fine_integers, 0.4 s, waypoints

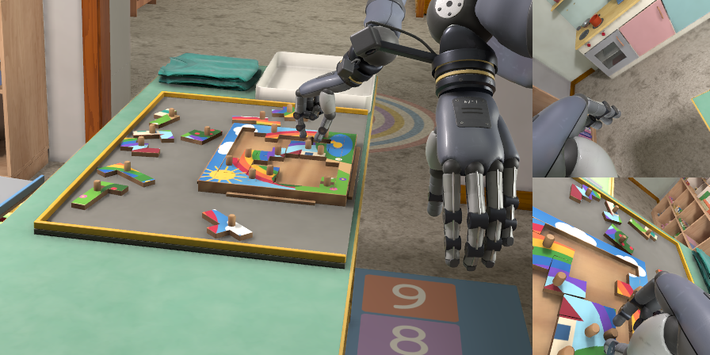R 291 -394 53, 6 -5 -100, 78 -63 7, 8, tips 15 29 124, 16 60 126, 7 44 71, -9 41 62, -21 39 56. L 359 430 231, 0 0 -100, -17 -99 0, 96, tips 15 12 123, 21 -106 124, 4 -106 125, -13 -107 122, -28 -104 102. Base. Camera 707 1185 595, -19 -91 -37, -98 19 5
29137,-39374,5337,27728,13266,461,772,1539,2933,12423,1638,6048,12628,663,4361,7063,-945,4114,6229,-2113,3928,5644,35947,42992,23125,31295,-2625,-40,9600,1504,1198,12309,2111,-10566,12424,399,-10620,12530,-1255,-10690,12154,-2814,-10437,10222,0,0,0

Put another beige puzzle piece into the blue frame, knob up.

32363,-39806,7753,28083,12561,388,1666,1541,2506,12424,1545,6940,12570,664,4359,7308,-994,4110,6475,-2118,3926,5889,35935,43011,23122,31293,-2625,-37,9600,1502,1197,12309,2111,-10564,12424,400,-10617,12530,-1256,-10692,12153,-2814,-10436,10223,0,-1,0
